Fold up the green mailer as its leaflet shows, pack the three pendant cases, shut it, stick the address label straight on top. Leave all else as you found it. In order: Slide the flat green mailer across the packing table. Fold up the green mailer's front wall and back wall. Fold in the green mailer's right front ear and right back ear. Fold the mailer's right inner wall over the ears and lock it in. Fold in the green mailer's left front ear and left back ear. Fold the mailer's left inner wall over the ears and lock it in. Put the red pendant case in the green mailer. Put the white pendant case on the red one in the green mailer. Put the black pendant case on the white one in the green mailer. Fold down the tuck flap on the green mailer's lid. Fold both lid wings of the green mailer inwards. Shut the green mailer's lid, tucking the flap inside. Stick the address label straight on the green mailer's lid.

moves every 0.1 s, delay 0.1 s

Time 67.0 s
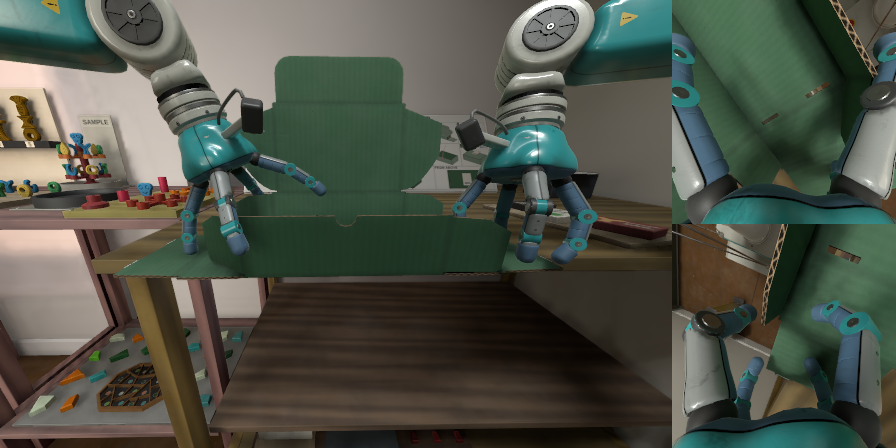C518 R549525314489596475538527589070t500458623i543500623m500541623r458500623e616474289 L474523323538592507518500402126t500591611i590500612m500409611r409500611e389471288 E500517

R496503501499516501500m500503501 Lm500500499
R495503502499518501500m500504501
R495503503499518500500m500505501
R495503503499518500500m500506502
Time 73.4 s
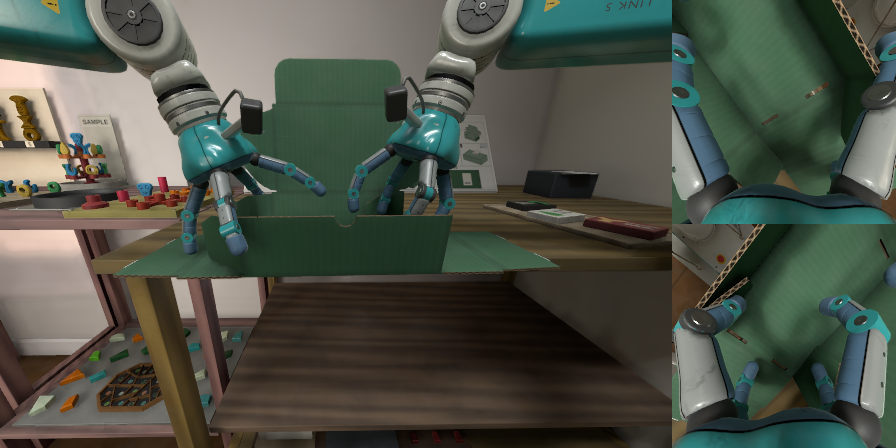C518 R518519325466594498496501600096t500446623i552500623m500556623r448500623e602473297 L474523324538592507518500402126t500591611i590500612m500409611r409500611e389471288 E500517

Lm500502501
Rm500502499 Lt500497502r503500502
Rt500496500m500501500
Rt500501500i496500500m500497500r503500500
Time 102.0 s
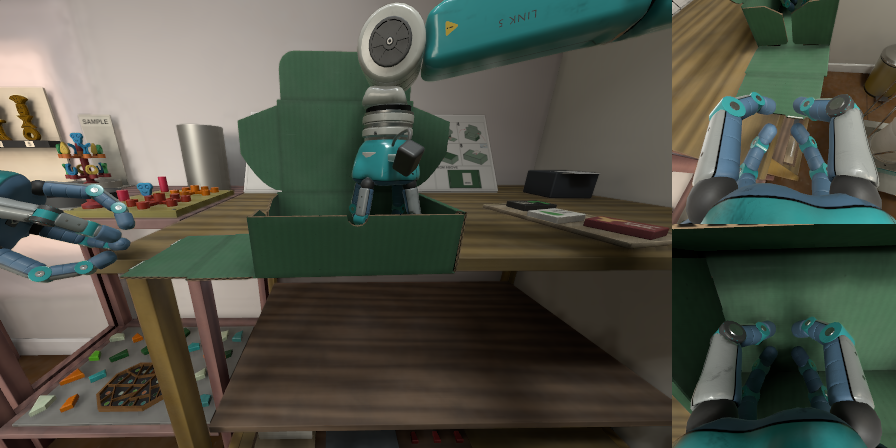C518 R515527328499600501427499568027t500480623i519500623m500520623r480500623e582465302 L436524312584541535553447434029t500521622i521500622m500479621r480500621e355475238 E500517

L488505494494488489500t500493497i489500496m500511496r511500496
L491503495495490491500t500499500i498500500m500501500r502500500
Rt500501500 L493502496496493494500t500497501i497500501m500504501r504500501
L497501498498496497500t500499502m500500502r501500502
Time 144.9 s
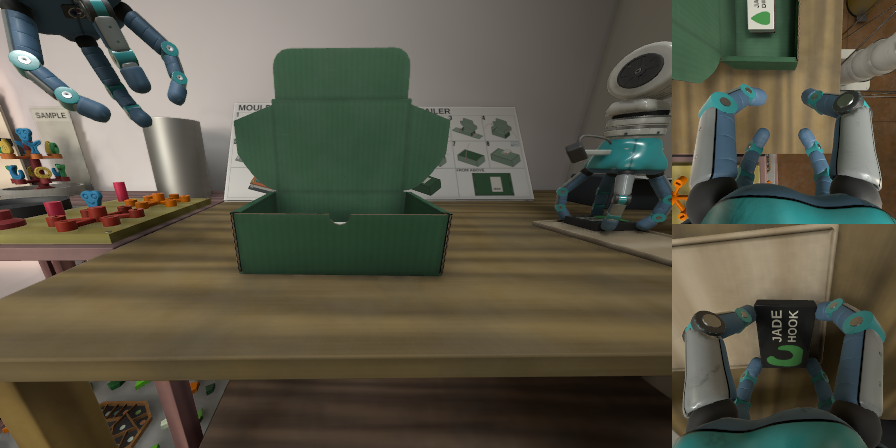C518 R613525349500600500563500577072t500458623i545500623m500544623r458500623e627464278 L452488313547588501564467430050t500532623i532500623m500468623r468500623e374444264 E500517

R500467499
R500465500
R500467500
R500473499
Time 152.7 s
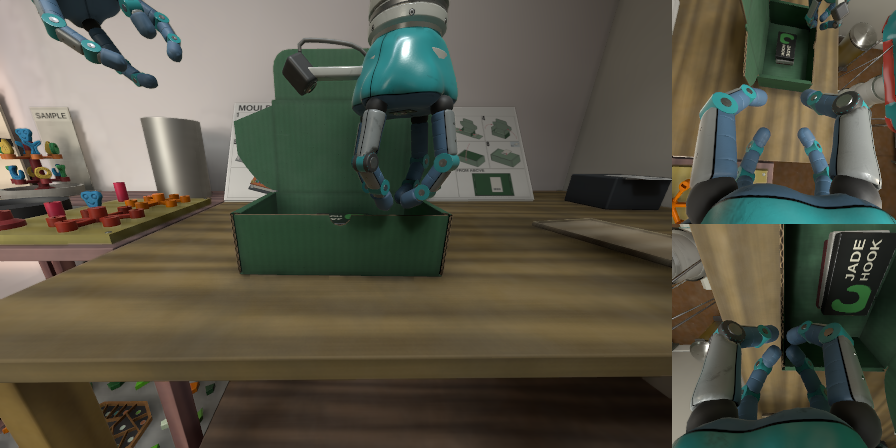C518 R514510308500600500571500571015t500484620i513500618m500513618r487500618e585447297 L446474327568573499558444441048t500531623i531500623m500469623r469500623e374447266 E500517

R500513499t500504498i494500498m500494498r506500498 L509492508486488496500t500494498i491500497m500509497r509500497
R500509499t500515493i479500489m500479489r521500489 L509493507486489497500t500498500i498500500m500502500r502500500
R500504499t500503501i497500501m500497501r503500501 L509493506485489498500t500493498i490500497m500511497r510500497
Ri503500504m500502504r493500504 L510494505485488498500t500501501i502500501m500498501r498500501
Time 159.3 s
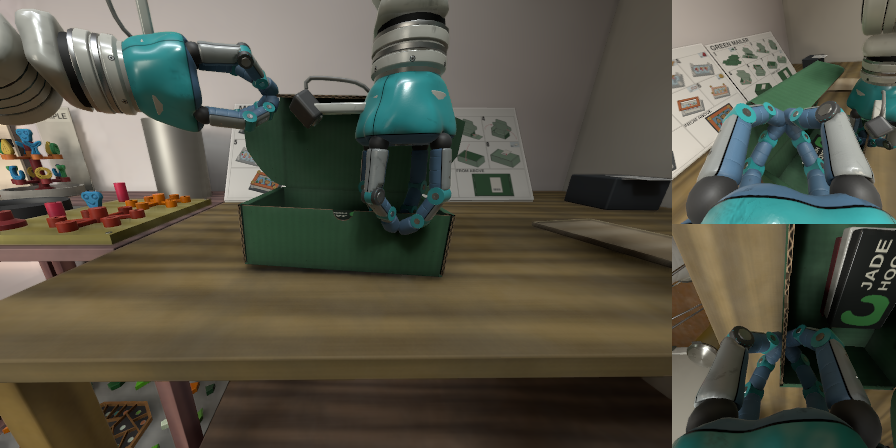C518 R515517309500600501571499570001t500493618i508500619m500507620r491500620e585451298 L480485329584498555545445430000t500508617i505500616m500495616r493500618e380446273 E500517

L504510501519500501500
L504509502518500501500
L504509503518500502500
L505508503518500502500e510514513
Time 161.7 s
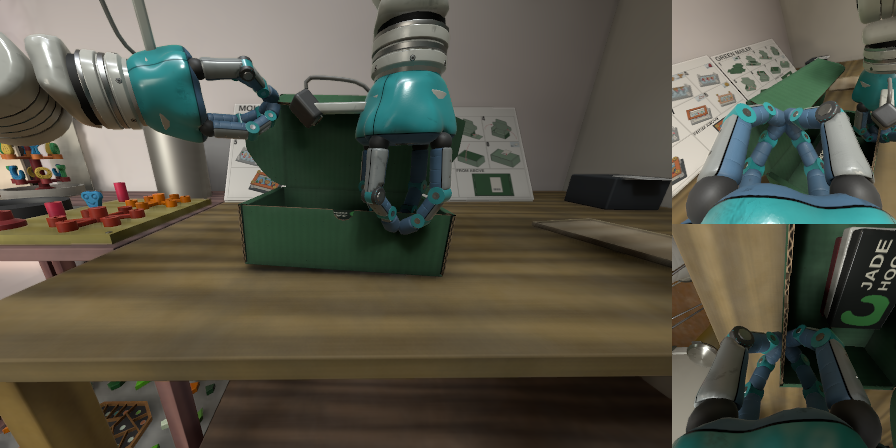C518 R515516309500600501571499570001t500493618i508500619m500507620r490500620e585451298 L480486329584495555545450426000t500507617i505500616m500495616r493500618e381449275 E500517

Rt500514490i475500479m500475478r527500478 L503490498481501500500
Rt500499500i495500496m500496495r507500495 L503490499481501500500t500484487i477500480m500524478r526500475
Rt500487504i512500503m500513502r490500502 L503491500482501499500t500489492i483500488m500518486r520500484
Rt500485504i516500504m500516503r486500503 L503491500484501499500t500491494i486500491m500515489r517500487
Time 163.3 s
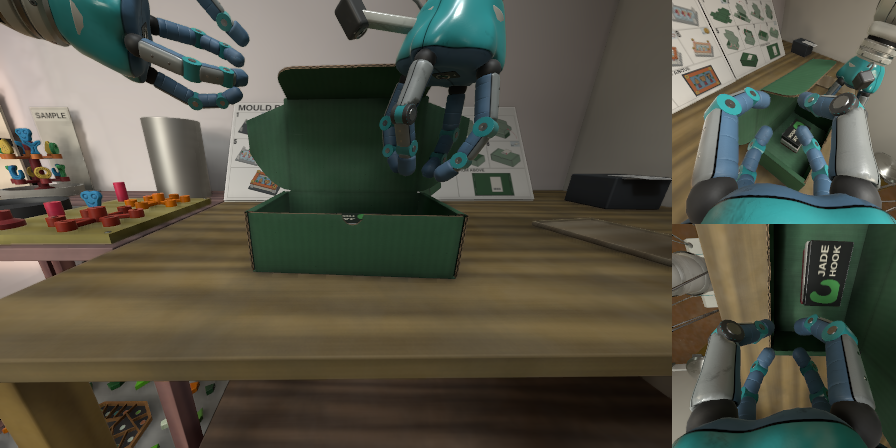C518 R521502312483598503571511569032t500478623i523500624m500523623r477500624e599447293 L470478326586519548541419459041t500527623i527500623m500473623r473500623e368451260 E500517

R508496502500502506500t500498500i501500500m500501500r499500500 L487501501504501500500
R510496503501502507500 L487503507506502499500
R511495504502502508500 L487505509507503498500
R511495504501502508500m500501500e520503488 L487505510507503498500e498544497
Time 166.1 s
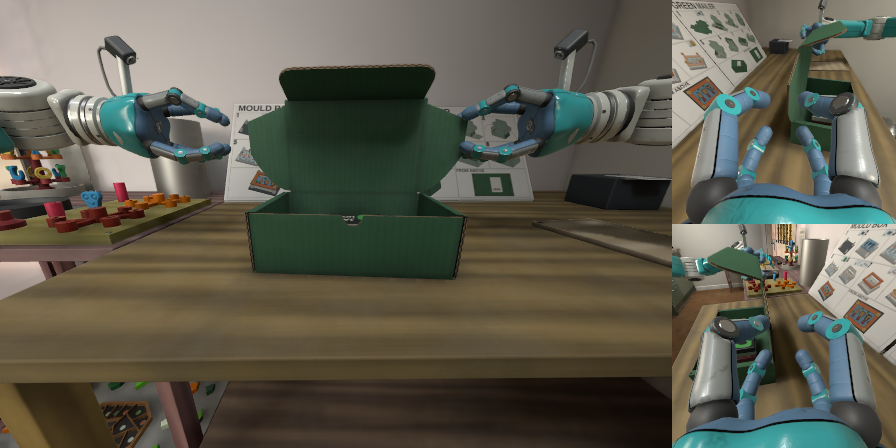C518 R546492342404509525524570567042t500472623i527500624m500527623r473500624e636490267 L456494342597509522522429433042t500527623i527500623m500472623r472500623e374506267 E500517

R502499492t500514495i480500492m500481492r519500492 L519499501t500491497i488500496m500513496r513500496
R496499494500502500500t500521490i469500483m500470484r530500484 L521499501500501500500t500497500i497500500m500503500r504500500
R489500497t500503501i497500501m500497501r503500501 L521500500t500499500i499500500m500501500r501500500
R486500499t500504499i495500499m500495499r505500499 L519500498t500492497i489500495m500512495r512500495
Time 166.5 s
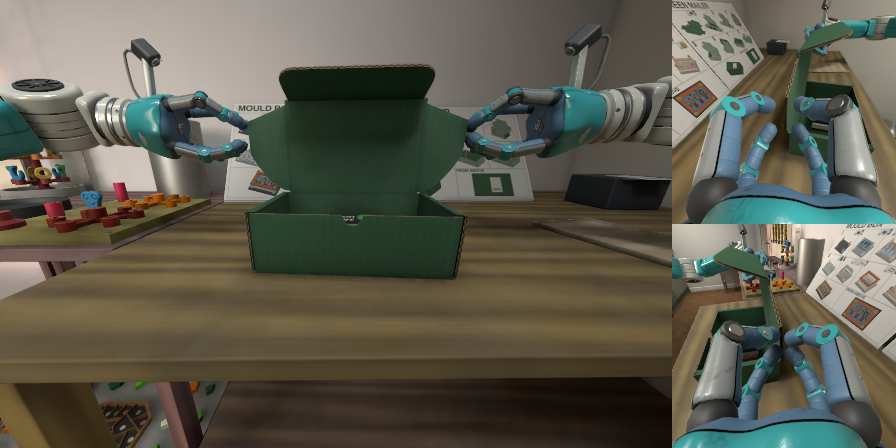C518 R546492339405509529527570566006t500489617i506500615m500508615r493500615e638490264 L464494342598509520520429432030t500522622i521500622m500479622r479500622e377507270 E500517

R486500499t500493505i512500507m500510507r489500507 L515499497t500498501i499500501m500502501r502500501
R490500500 L510500498t500494498i491500497m500509497r510500497
R495499499t500495503i511500505m500508504 L505499498t500485492i478500488m500521487r522500487
Ri508500503 Lt500473482i465500472m500535472r535500471
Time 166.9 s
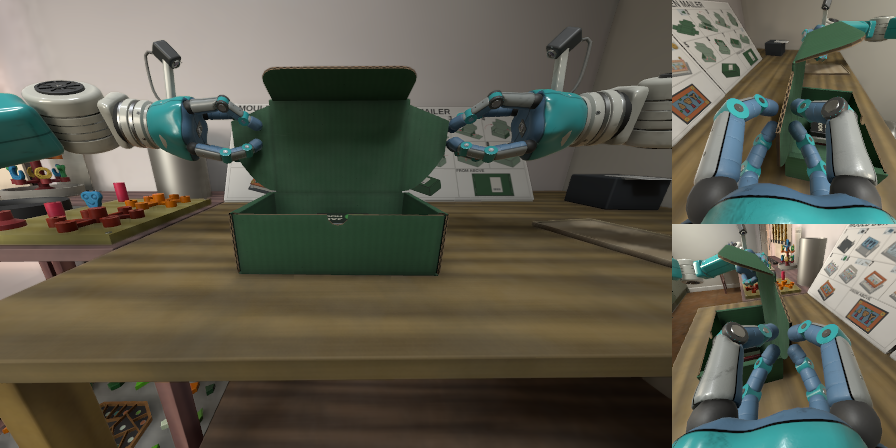C518 R541493339405509529526571566020t500483623i516500622m500516622r484500622e637491266 L470495342598509520520429432017t500516621i514500620m500487620r487500621e379507273 E500517

Ri504500502 Lt500482488i475500481m500525481r525500480
Rt500504500i496500500m500496500r504500500 L500498500t500487492i477500482m500524481r526500479
Rt500505500i493500499m500495500 Lt500483487i473500476m500528475r530500473
Rt500505500i493500499m500495500r505500500 Lt500482486i472500474m500529473r531500471
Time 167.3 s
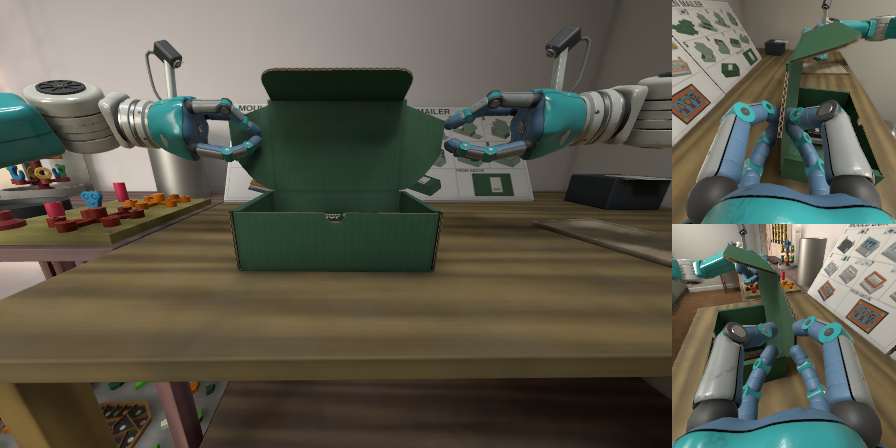C518 R541493339405509529527571566022t500482623i520500624m500518623r482500623e637490266 L470495342598509520521429432003t500508617i508500617m500492618r491500619e379507273 E500517

Rt500505500i493500499m500495500r505500500
Rt500505500i494500500m500495500r505500500
Rt500505500i495500500m500495500r505500500
Rt500505500i495500500m500494500r505500500
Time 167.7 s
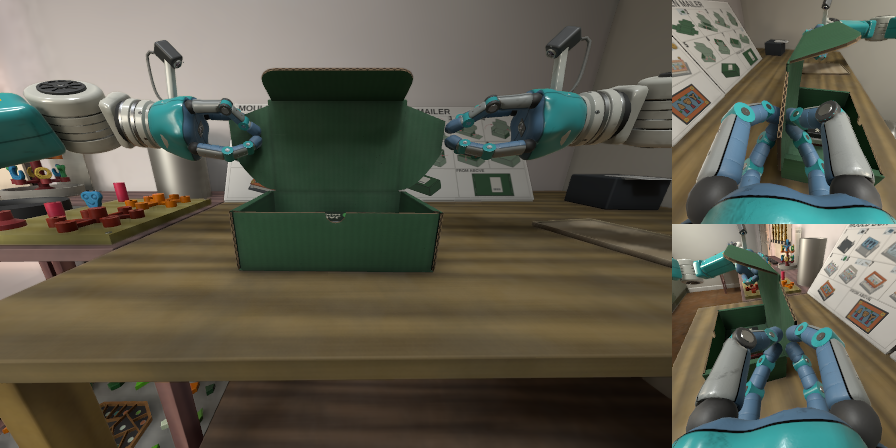C518 R541493339405509529527571566008t500490623i511500623m500511623r489500623e637490266 L470495342598509520521429432003t500508617i508500617m500492618r491500619e379507273 E500517

Rt500505500i494500500m500494500r505500500
Rt500505500i494500500m500494500r506500500
Rt500502498i497500498m500496498r503500498
Rt500506497i491500496m500491496r509500496
R499499498500504500500t500507496i491500495m500491495 L500498498500496499500
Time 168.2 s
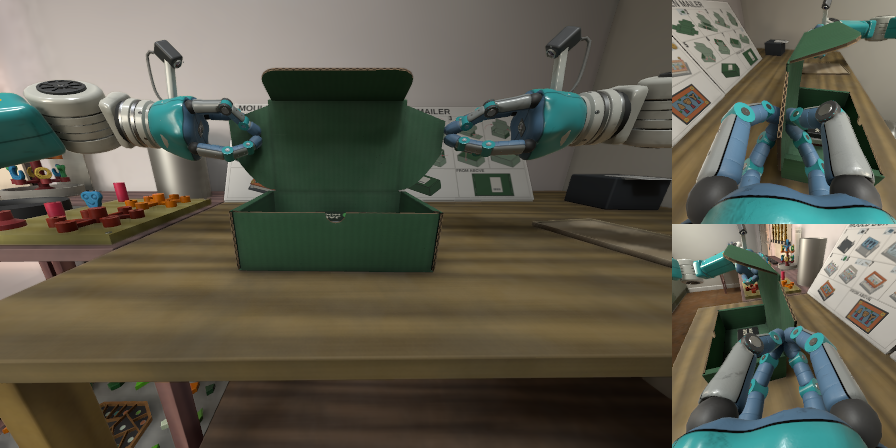C518 R541493339405509529527571566001t500493624i508500625m500507625r492500625e637490266 L470495342598509520521429432003t500508617i508500617m500492618r491500619e379507273 E500517

R499499498500509500500t500507498r509500496 L500498496500491499500
R498499496500513500500 L500499495501487500500
R497499495500516500500t500506497 L500499495501484500500
R496498496500515499500 L501498495500484500500
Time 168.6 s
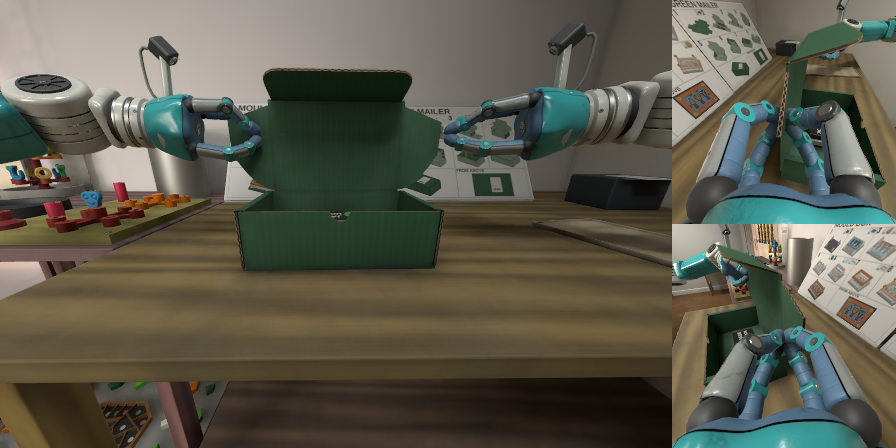C518 R541493339409509540534571562000t500494624i508500624m500507624r492500624e638488264 L470495342594509532528429435003t500508617i508500617m500492618r491500619e376506270 E500517

R496498497500513499500i492500496r508500496 L503499495500486500500
R497498498501512500500 L506498495500489499500
R498499498500509500500 L509498493500494499500
R498499498500507500500t500505497 L504498496500494500500
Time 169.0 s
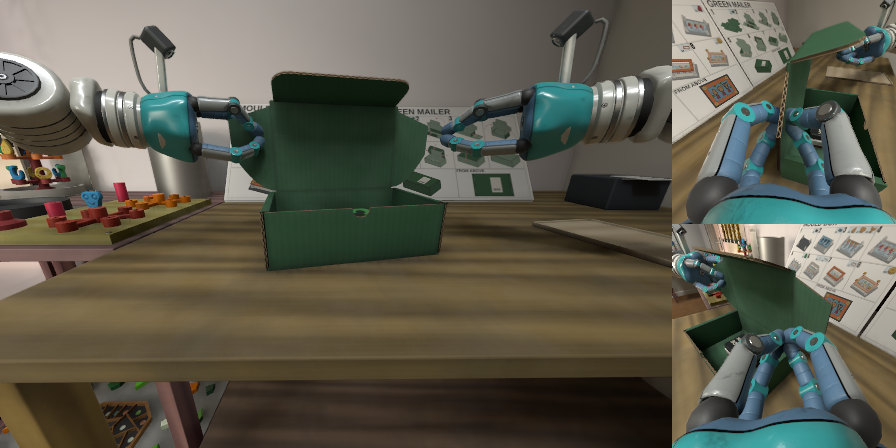C518 R540493338419509558547570554000t500494624i508500624m500507624r492500624e640479263 L471495340586509550541429443003t500508617i508500617m500492618r491500619e369487269 E500517

R498498498500506500500i493500496m500492496 L495498500500492500500e506446504
R498498498500506500500 L494497500500492499500e506464502
R498498498500506500500r507500496 L498499498500493499500
R496499498500508500500 L502499498500491500500
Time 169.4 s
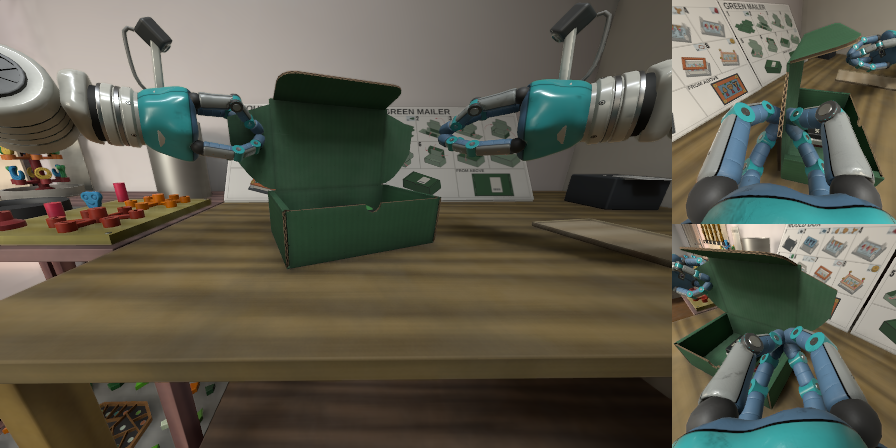C518 R539493338425509566551570549000t500494624i508500624m500506624r492500624e639475264 L471495340580508559546429447003t500508617i508500617m500492618r491500619e371465271 E500517

R494499498500513500500 L505498498500487500500
R492498498500516500500t500505497 L506499497500483500500
R492498499500517500500 L505499497500482500500
R492499500500517500500 L506499498500481500500
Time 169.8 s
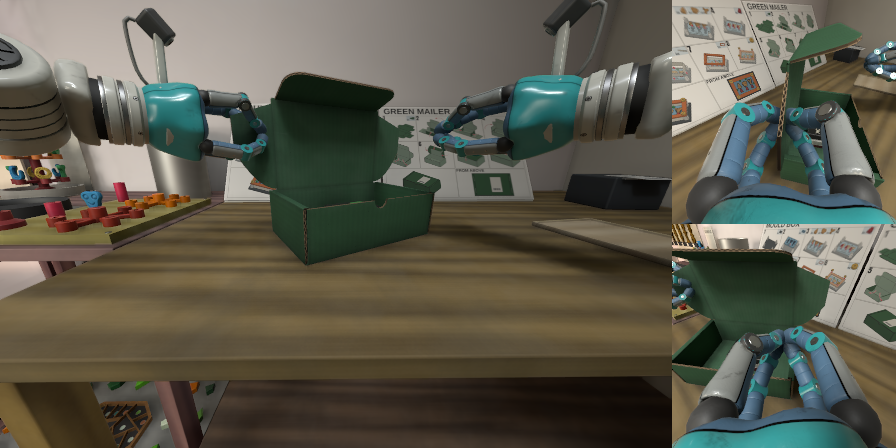C518 R538493338436509576558571541000t500494624i508500624m500506624r492500624e635472269 L472495339571508570554429454003t500508617i508500617m500492618r491500619e377457275 E500517

R491500501500517499500m500493496 L507499499500481500500
R491500502499517499500 L507500500499482500500
R490500505498516499500 L506500502498482500500e533495521
R491500507498516499500i494500496r506500496 L506500504498482501500
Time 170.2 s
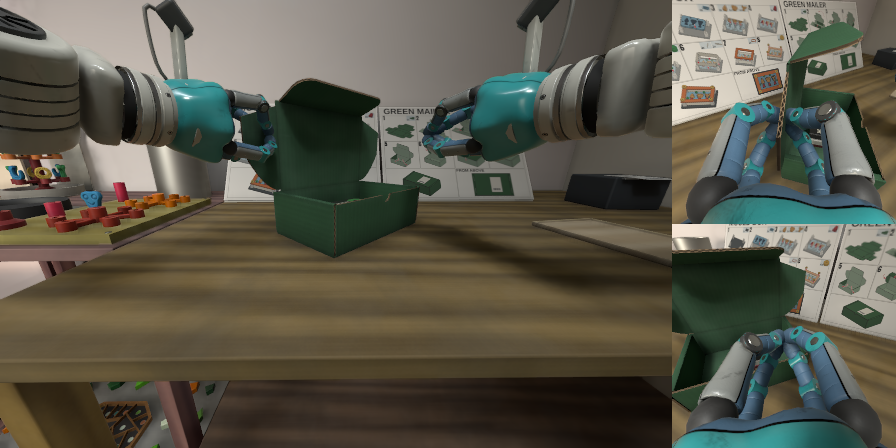C518 R534493338457510590567571525000t500494624i508500624m500506624r492500624e626475281 L474495339549509587565429471003t500508617i508500617m500492618r491500619e388454284 E500517

R492500507498516499500t500504497 L506501504498482501500
R490501509498515499500i494500497 L506502506498481501500
R490500512499515500500 L506503509498481501500
R491502514500514500500r506500497 L507505512498483500500
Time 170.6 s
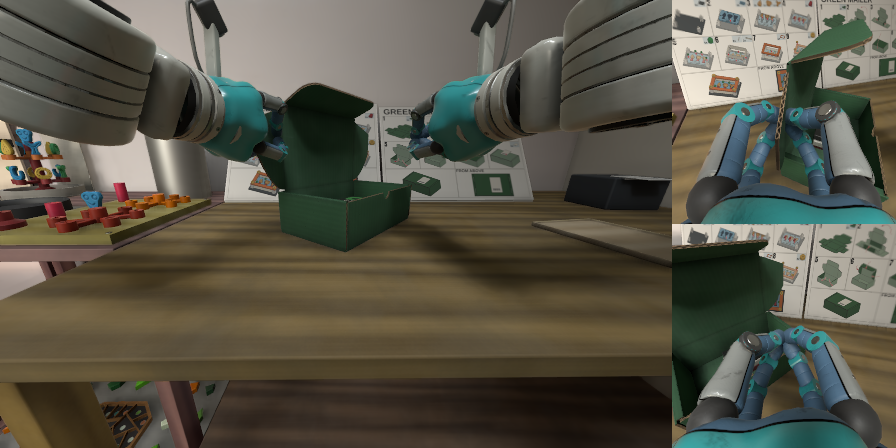C518 R530494342482513597571570504000t500494623i508500623m500506624r492500623e612478292 L477495342521512597571430494002t500507617i508500617m500492618r491500619e403453292 E500517

R491504514500512500500 L506508512499484500500
R493508511501509500500 L503513509501487500500
R497514506503504500500 L501521505502493500500
R499518500504500500500 L499528501501498501500
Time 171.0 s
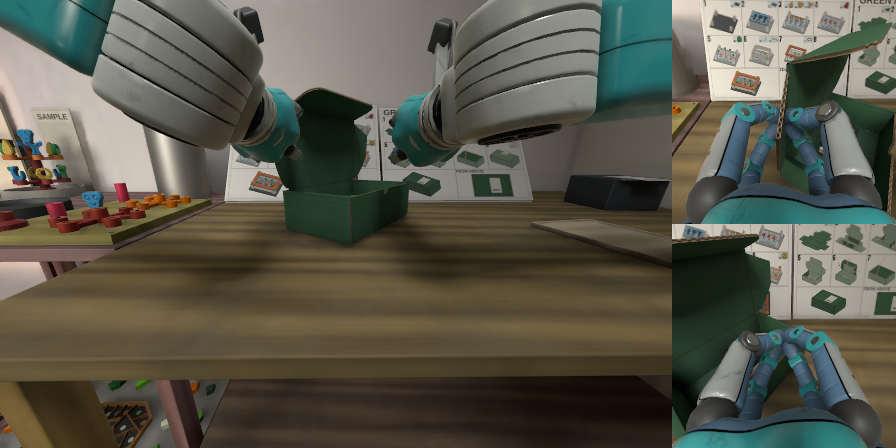C517 R527496348499513599571570491000t500494623i508500624m500506624r492500623e599481299 L478496345498510599570429508003t500508617i508500617m500492618r491500619e416456298 E500517

R500518495504499500500 L499534496500500501500
R500515492 L498535492
R500509491501500500500 L498532491t500479483m500530470
R500505495 L497528495
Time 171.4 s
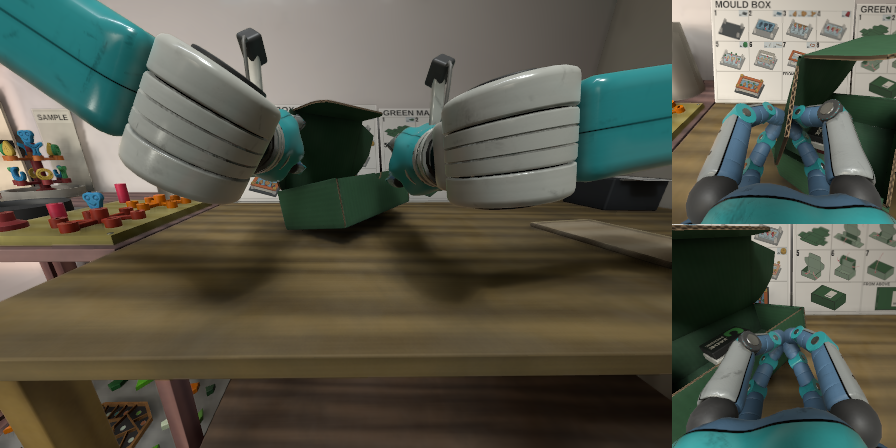C517 R527503345499507600571571495000t500494623i508500624m500506624r492500623e598487299 L479500343496503600570429504006t500511619i506500617m500491619r492500618e419461300 E500517

R500503500m500494496 L497525501
hold
hold
hold
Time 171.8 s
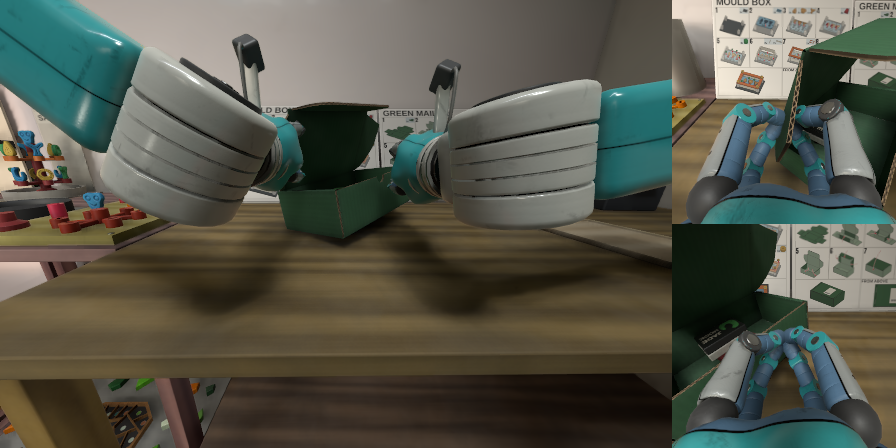C517 R527505343500507600571571496000t500494623i508500624m500507623r492500623e598488299 L479501341496502600570429504006t500511618i506500617m500491619r492500618e420462300 E500517

hold
hold
R499501506
R499501507t500504498
R499501507r505500497
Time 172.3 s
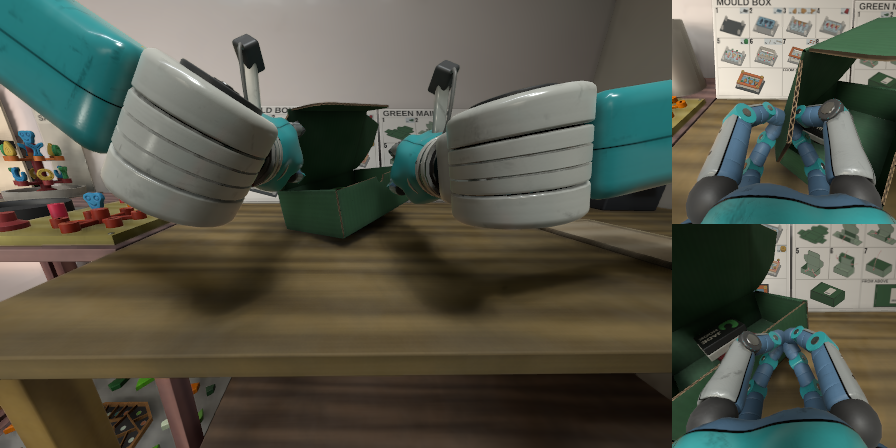C517 R527505344500507600571571496000t500494623i508500624m500507623r492500623e598488299 L479501341496502600570429504006t500511618i506500617m500491619r492500618e420462300 E500517

hold
hold
hold
R511499503500496500500i495500497 L498518505
R525497503500492500500t500503498m500494497 L499514504494501500500
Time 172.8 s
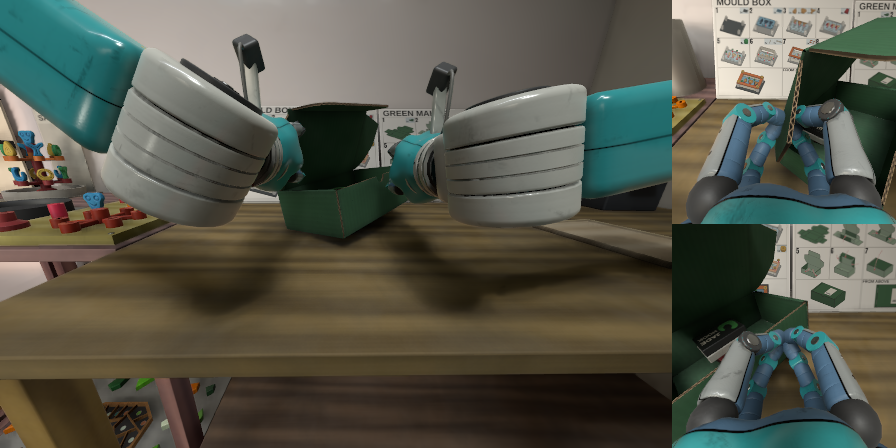C517 R527505344500507600571571496000t500494623i508500624m500507623r492500623e597488299 L479501341496502600570429504006t500511618i506500617m500491619r492500618e420462300 E500517

R539496502499487500500t500501498i498500498m500497498r502500498 L501508504
R545493501499484500500t500496499i502500499m500503499r497500499 L501502503495503500500
R540492499500483500500t500490500i509500500m500509500r491500500 L499500502496508500500
R530492499500482500500t500492500i507500500m500507500r493500501 L497500501497514500500
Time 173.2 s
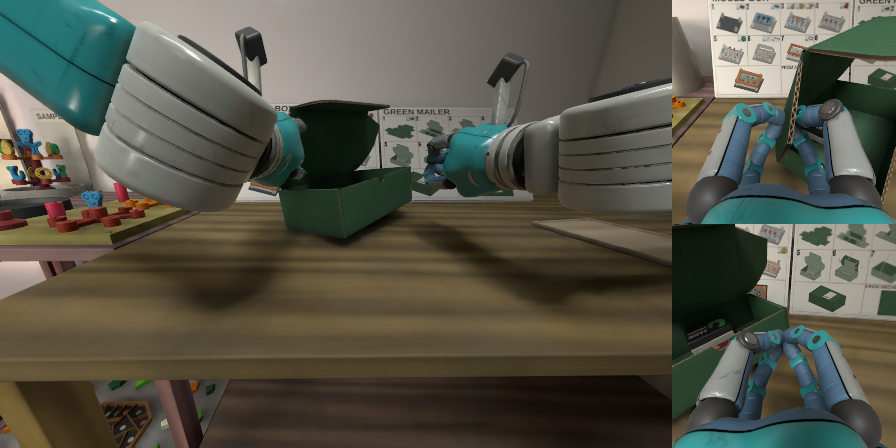C518 R541503344482507598570571508002t500492622i509500623m500507623r491500623e620480286 L479501341498506600572430506006t500511618i506500617m500491619r492500618e419460299 E500517

R519493501500482500500t500492501i508500501m500508501r492500501 L494501501497517501500
R512494502500482500500t500495500i506500500m500507500r494500500 L493501501498519502500
R509494502499482500500i504500500m500505500r496500500 L494501502499519502500
R507494502499482500500t500497500i504500500m500505500r496500500 L494502502499519502500
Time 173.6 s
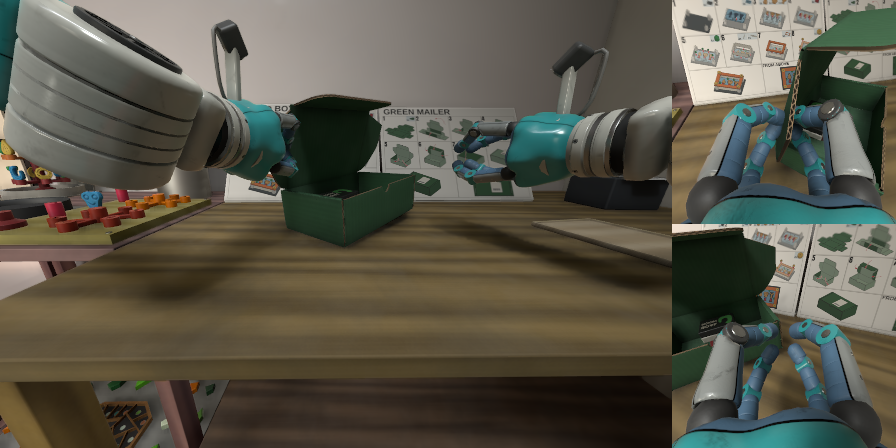C518 R550500345457507590566571526021t500482623i517500623m500516623r482500623e636472269 L479500341520509597573432491006t500511618i506500617m500492619r492500619e407455295 E500517

R505494502500482500500i502500500m500503500r498500500 L494502501498520503500
R505495502500483499500t500497500i503500500m500503500r497500500 L494502501498520503500
R503496502500486499500t500498500r498500500 L496502501499516502500
R502497501499491500500 L497502501499511501500e485498490
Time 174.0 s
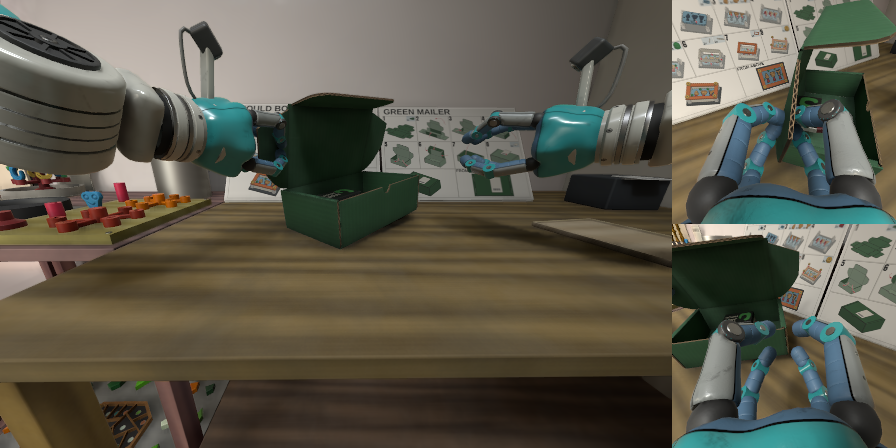C518 R553497345435507575557570543028t500479623i521500623m500520623r479500623e641472261 L477500341546512588571435472006t500511618i506500617m500492619r491500619e394451287 E500517

R497498500499491500500i501500500r501500500 L498502501499509501500
R498497500500491500500t500501500i499500500r501500500 L497502501500509501500
R503497503500492500500t500499500i501500500m500502500r499500500e497558493 L497502501500511501500
R507496504500491500500r498500500e490564495 L497502501499513502500
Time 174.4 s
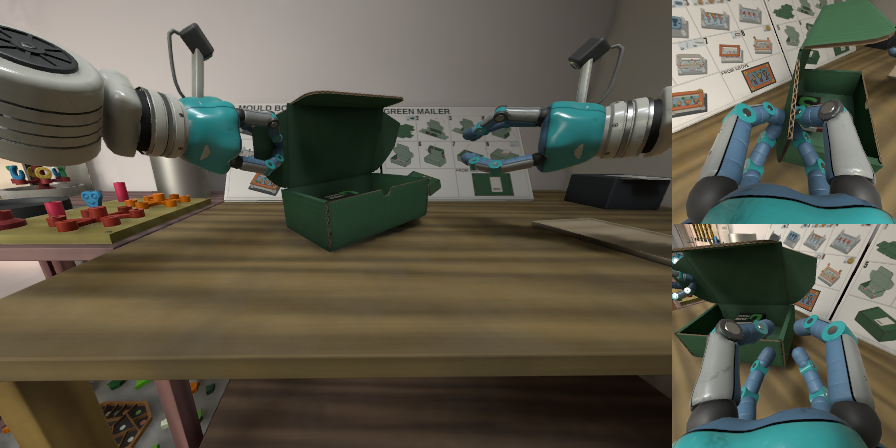C518 R552496345425508565551570550030t500478623i522500623m500522623r478500623e642485258 L476499341557513581567436463006t500511618i506500617m500492619r491500619e389450283 E500517

R507495503500488500500t500497500i503500500m500503500r496500500e485554500 L496502501499515502500
R506493502500485500500r497500500 L496501501500518502500
R504492501500483500500t500496500i504500500m500503500r496500500 L496501502500519503500
R502493501500484501500i504500500m500504500 L496501502501516504500
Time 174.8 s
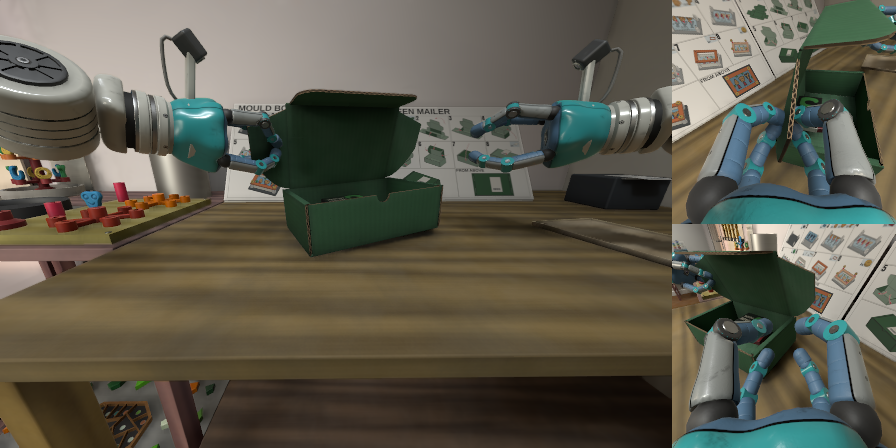C518 R554495347416509554544570556034t500476623i524500623m500524623r476500623e636507258 L476499342571515569561437451006t500510618i506500617m500492619r491500619e381454278 E500517

R502494501501487501500m500503500 L499500500501513505500
R502494501501488500500 L500500501502511506500
R502495501500490500500r499500500e494499509 L500500503502507507500e489549496
R501496500500491500500e492499512 L498499504503503507500e494547496
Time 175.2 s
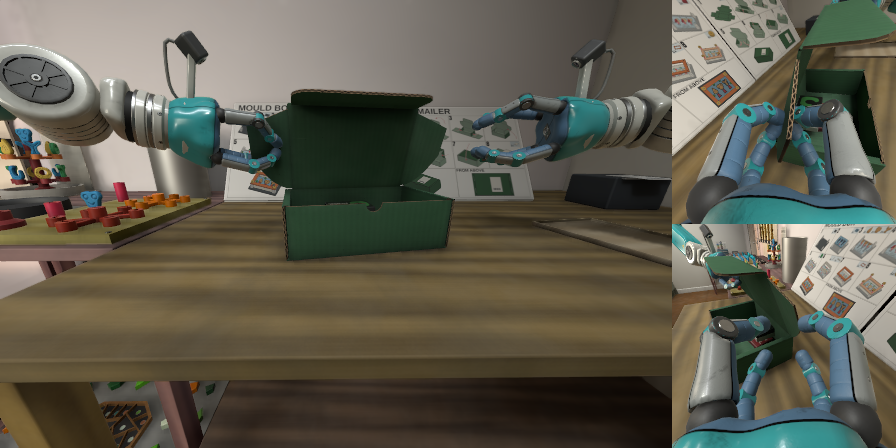C518 R556493347406509532529570565041t500473623i528500623m500527623r473500623e631510265 L476499342584520550551442436005t500510618i506500617m500492619r491500619e375468275 E500517

R501497500500494500500 L498499502502502505500e497532497
hold
L499499499
hold
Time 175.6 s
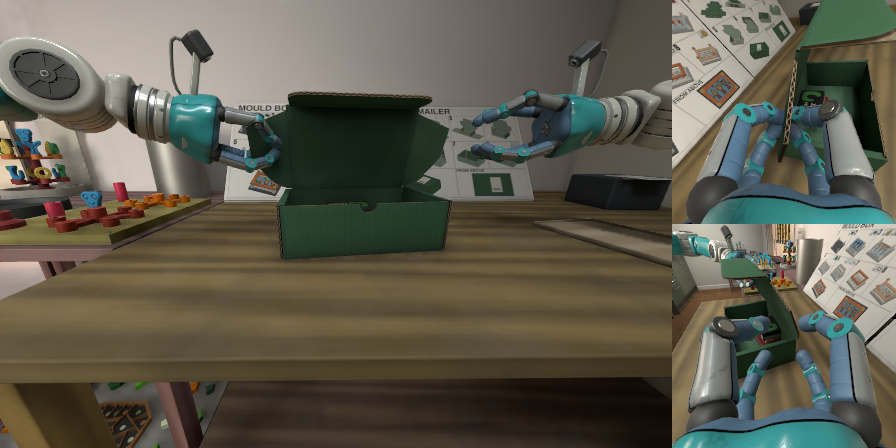C518 R556492347403508524523570567042t500473623i528500623m500528623r472500623e628510268 L476499343585525547553447434005t500510618i506500617m500492619r491500619e373481274 E500517

hold
hold
hold
R500498497
R500498495
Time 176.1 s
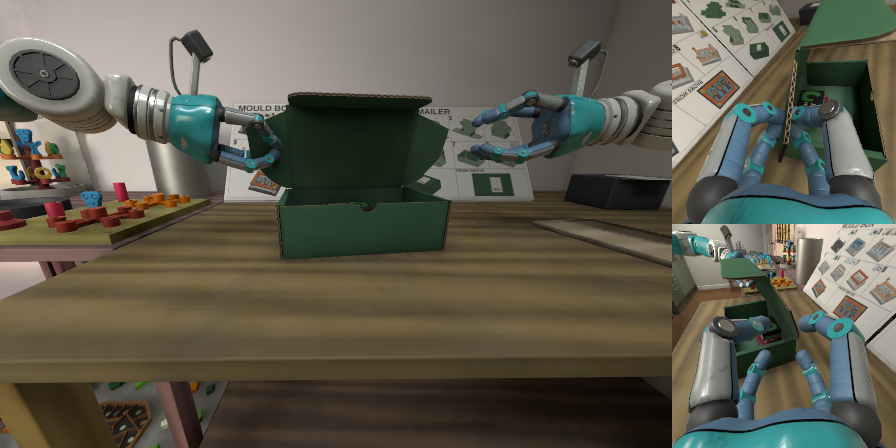C518 R556492347403508524523570567042t500473623i528500623m500528623r472500623e628510268 L476499343585525547553447434005t500510618i506500617m500492619r491500619e373481274 E500517

hold
hold
hold
R498499502503499499500
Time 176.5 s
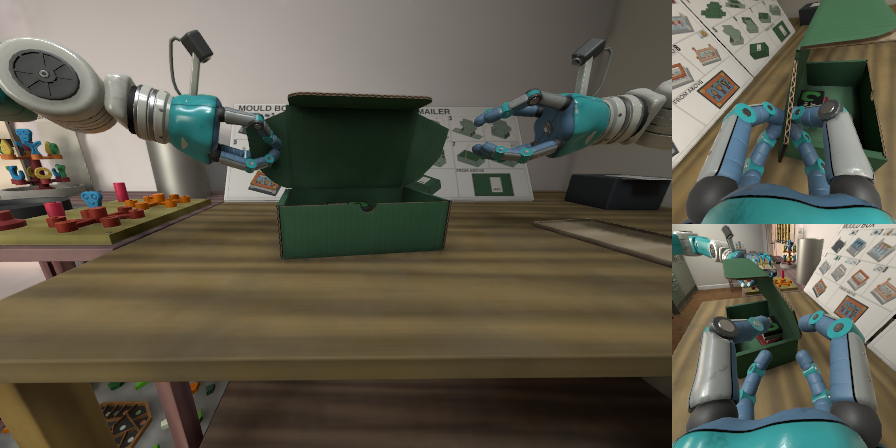C518 R556492346403508524523570567042t500473623i528500623m500528623r472500623e629510267 L476499343585525547553447434005t500510618i506500617m500492619r491500619e373481274 E500517

R495499505507497498500
R491500508511496498500
R490501510514495497500
R490501510515495497500
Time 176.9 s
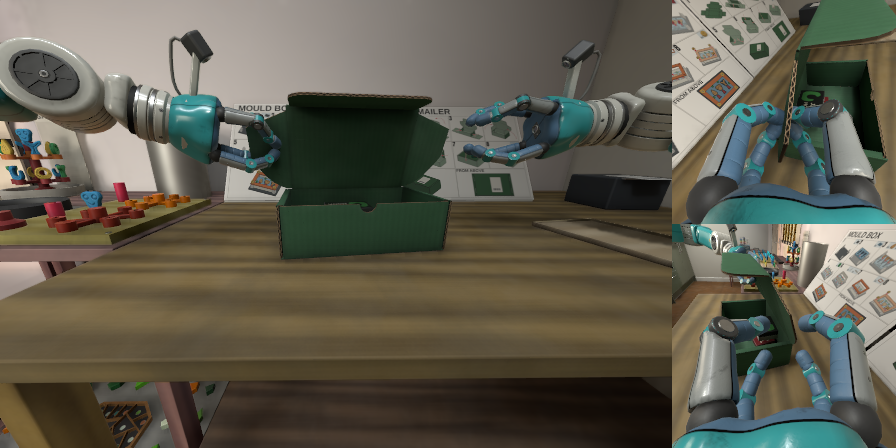C518 R554492348403508521522563574042t500473623i528500623m500528623r472500623e626511271 L476499343585525547553447434005t500510618i506500617m500492619r491500619e373481274 E500517

R489501510514495497500
R486501509512496497500
R484501506510496498500t500502500i497500500m500497500r503500500
R482501502506498499500t500508498i487500496m500487496r513500496
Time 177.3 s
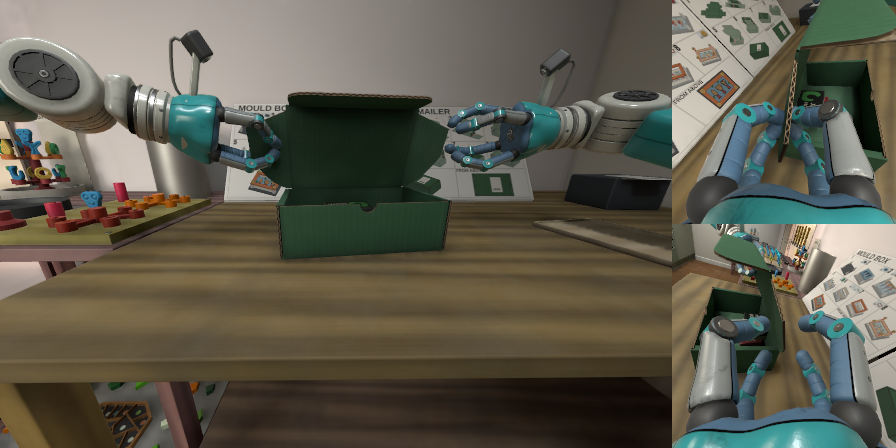C518 R549493353402509516518545587042t500473623i528500623m500528623r472500623e619511277 L476499343585525547553447434005t500510618i506500617m500492619r491500619e373481274 E500517

R481500499t500502500i497500500m500497500r503500500 L499499499t500481486i475500478m500528474r529500473
R486500498t500509496i485500494m500486494r515500494 L498499498502500500500t500484489i479500482m500524479r525500478
R492499498t500501502i500500502m500500502r500500502 L497498497503499499500t500486491i481500485m500522482r524500481
Rt500501502i499500502m500499502r501500502 L493496494508498497500t500491495i487500491m500516488r517500488e494507492
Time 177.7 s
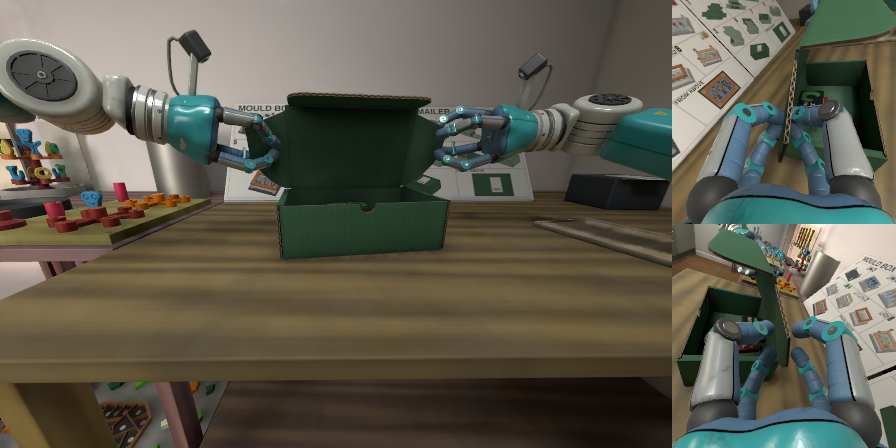C518 R542494353401509515517540590028t500478621i520500621m500520621r481500621e615512280 L475499343585524547553448433005t500510618i506500617m500492619r491500619e373481274 E500517

Rt500500502i501500503m500501503r499500503 L490493491513497496500t500500501i500500501m500502499r503500498e490526485
Rt500504500i497500501m500497501r503500501 L490493491513497496500t500507505i511500506m500491504r492500504
Rt500505500i495500500m500495500r505500500 L492494493510497497500t500509505i513500506m500488505r490500505
Rt500505500i494500500m500495500r506500500 L495495496507498498500i513500505m500489504r489500504
